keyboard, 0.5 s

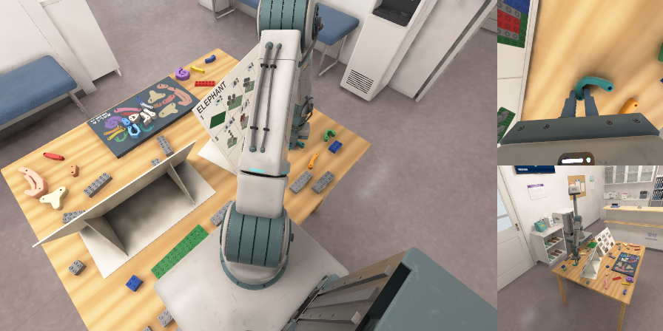R 160 769 571, 0 100 -1, 100 0 -9, 14. Base. Head -44 58. Camera 788, 0 85 53, 100 0 0

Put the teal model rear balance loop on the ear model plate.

> a20 r84 w4 x7
